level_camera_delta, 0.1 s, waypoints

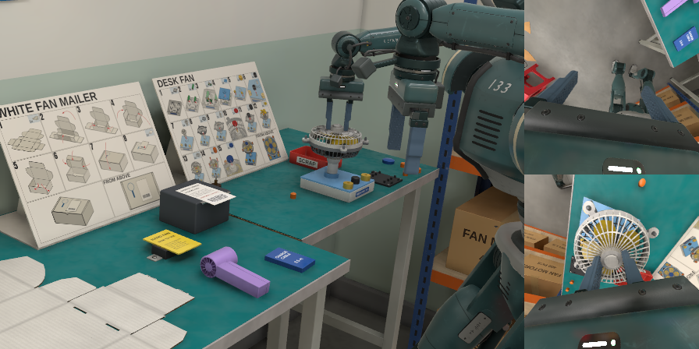R 234 505 1892, 1 100 1, -100 1 6, 34. L 243 335 1113, 0 100 0, -4 0 100, 110. Base. Camera 679, 3 33 94, 100 -8 0

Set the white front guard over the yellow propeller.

R500500500500500501511 L500501500 B500501500
